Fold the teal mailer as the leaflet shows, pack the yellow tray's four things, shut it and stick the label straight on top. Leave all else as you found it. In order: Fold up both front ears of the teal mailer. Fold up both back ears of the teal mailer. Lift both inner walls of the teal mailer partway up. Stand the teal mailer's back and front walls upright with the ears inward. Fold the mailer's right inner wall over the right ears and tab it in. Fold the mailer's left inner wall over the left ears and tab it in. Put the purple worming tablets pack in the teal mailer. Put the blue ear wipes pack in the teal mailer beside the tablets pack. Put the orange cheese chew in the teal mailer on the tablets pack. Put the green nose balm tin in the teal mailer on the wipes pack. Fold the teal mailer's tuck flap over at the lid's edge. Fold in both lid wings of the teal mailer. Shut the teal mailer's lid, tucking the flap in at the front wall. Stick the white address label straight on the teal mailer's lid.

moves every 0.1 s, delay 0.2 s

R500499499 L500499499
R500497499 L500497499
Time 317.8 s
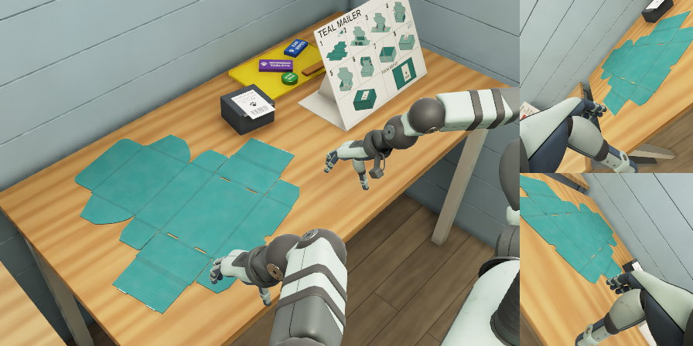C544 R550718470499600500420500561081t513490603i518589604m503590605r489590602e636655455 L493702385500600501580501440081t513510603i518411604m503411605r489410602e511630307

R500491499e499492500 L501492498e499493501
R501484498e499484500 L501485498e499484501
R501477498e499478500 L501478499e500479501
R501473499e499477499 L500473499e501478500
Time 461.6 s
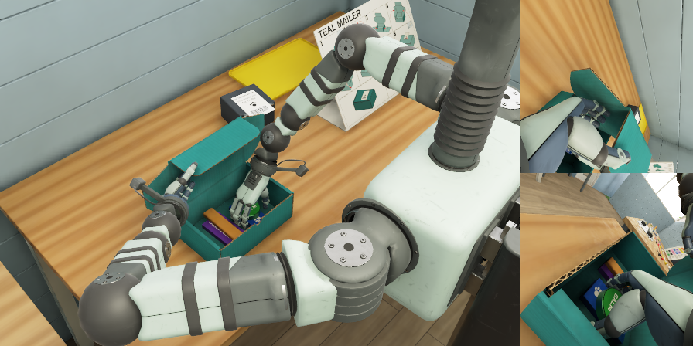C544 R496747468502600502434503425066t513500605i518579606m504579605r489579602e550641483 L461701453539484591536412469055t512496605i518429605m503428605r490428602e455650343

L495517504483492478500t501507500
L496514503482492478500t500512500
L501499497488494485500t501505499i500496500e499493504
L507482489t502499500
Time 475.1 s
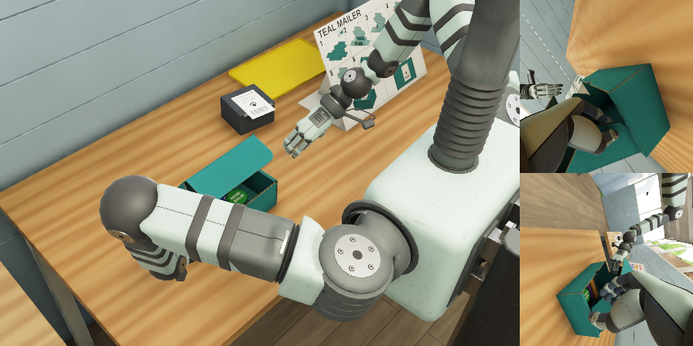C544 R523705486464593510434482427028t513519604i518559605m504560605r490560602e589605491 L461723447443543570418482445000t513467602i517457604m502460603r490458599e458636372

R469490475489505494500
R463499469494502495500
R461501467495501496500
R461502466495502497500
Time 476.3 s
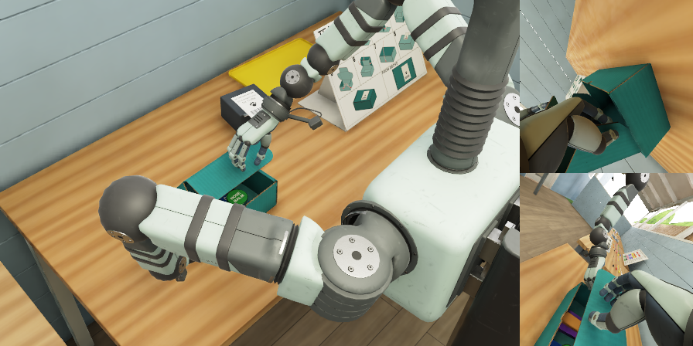C544 R494699463481597486422476442028t513519604i518559605m504560605r490560602e567607483 L461723447443543570418482445000t513467603i517458604m502460603r490458599e458636372

hold
R501500500
R501500501
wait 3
R500503504499500500500 L500501499t496486494i499514493m502504498
R499507507 Lt500501500i500501500m500501500
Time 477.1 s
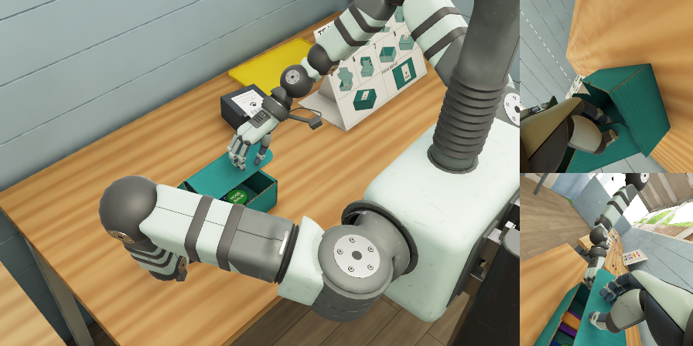C544 R494699463481597486422476442028t513519604i518559605m504560605r490560602e567607484 L461723447443543570418482445000t513467603i517458604m502460603r490458599e458636371

R500509505 Li500499500m500499500r500499500
R501508501 Lm499499500
R501505500 Lt499500500i500499500r500498500
Lt499501500m499499500r500498500
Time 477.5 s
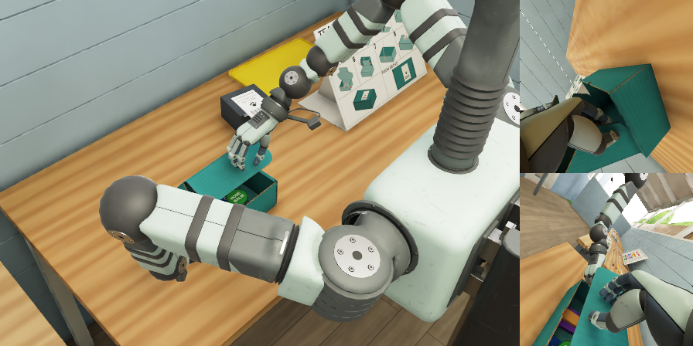C544 R494701465481597485422476442028t513519604i518559605m504560605r490560602e566610485 L461724447443543570418482445000t514470603i517456605m502459604r490457599e458636372

L501500499t499505500i500495500m499494500r500495501
L505500496499500499500t499511501i500489500m498485501r500491502
L517499484496498495500t499513501i500484499m500486501r500487502e499492494
Rr499500501 L526497472492496491500t500508501i500489500m501489501e499486488
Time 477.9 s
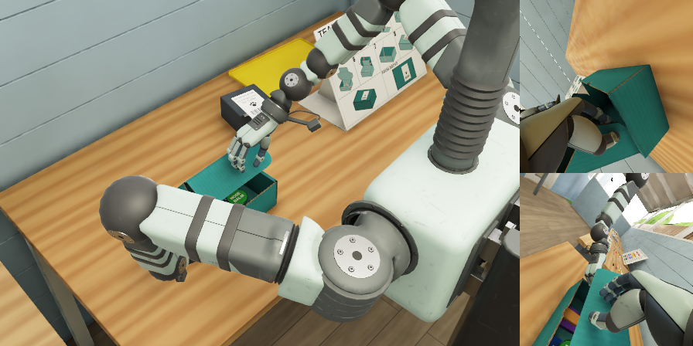C544 R494702465480597485422475442028t513519604i518559605m504560605r490560602e566610485 L461724447443543570418482445005t513472603i517453605m501455603r490454600e458636372

R502501499 L520496464489495486500i500495500m502494501r500493501e499479481
L505495462488496482500t500500501r500496501
L486492465488497478500
L472488472487497475500t500499500m501499500
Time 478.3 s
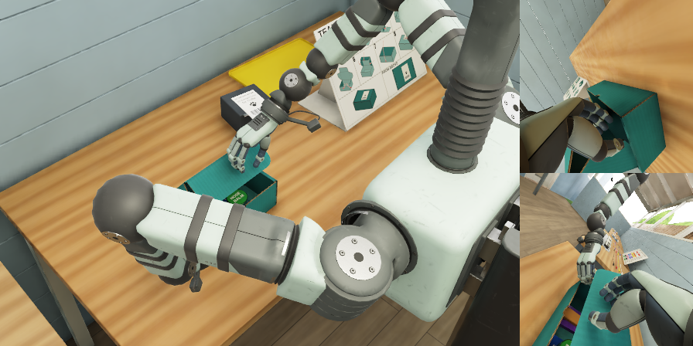C544 R494702465481597485422476442028t513519604i518559605m504560605r489560603e566611485 L469723432450563559419490442028t512482604i517440605m502441605r490441602e458628364

L466479493486495477500
L465471515486493480500
Rr501501500 L466467529485492482500
L467466533485491482500
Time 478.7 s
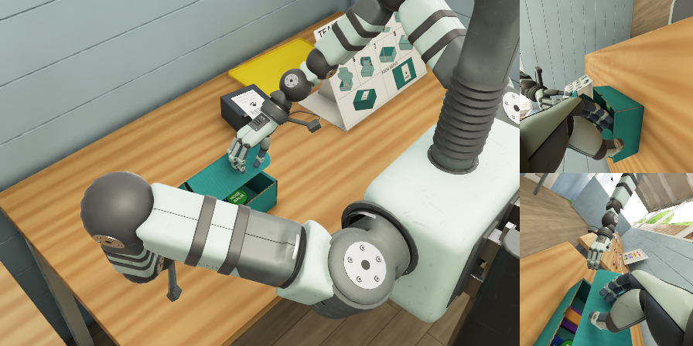C544 R494702465481597485422476442028t513519604i518559605m504560605r489559602e566611485 L456716428472586542422506437028t512481604i517440605m503440605r490440602e461617359

L468466533485491483500
Rr500501499 L472469532486491484500
Rr500500499 L491479534487493489500
L511490537488496494500
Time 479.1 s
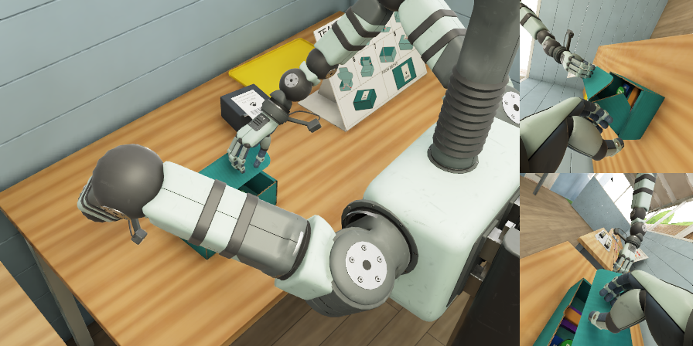C544 R494703465481597485422476442028t513519604i518559605m504560605r490560602e566611485 L444704439490597522432509428028t512481604i517440605m503440605r490440602e462618368

L527497540489498499500
Rr499501501 L536502541490499502500
Rr499500501 L539504542490499503500
L538505539491499502500
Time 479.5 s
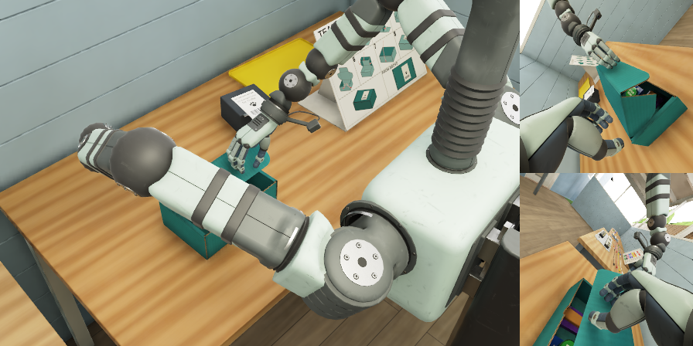C544 R494703465481597485422476442028t513519604i518559605m504560605r490561602e566610485 L451701457496600502436499423028t512481604i517440605m503440605r490440602e468619384

L530505525494500501500
L519505509
Rr500498500 L509503500
L503501498
